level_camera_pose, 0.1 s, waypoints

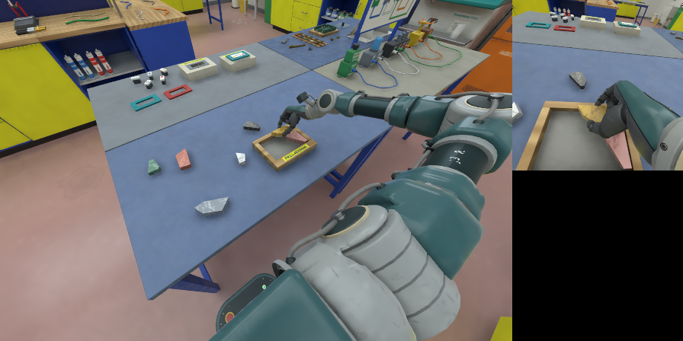R 107 484 565, -45 88 -16, -31 1 95, 20, tips 15 23 124, 16 69 125, 6 45 62, -10 43 56, -22 42 51. Base. Camera 545, 0 81 59, 100 0 0
R527621391455588484469501595020t500500500i500500500m500500500r500500500l500500500 B500500500

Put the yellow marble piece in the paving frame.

R527623391455588485470501595005t501515497i502486496 B500499500
